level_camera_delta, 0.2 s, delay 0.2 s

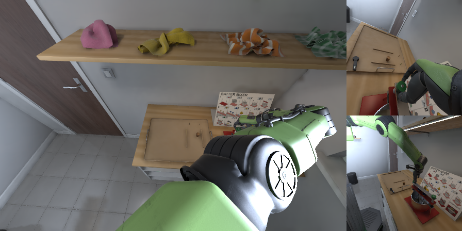R 451 681 409, 0 100 -1, -80 0 60, 18, tips 12 24 124, 20 69 125, 6 45 69, -10 41 61. Base. Head -41 53. Camera 875, 0 80 61, 100 0 0

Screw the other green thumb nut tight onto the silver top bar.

R500500501500500500482t493516499i507484497m500500499r500500500 B500500500 E500500
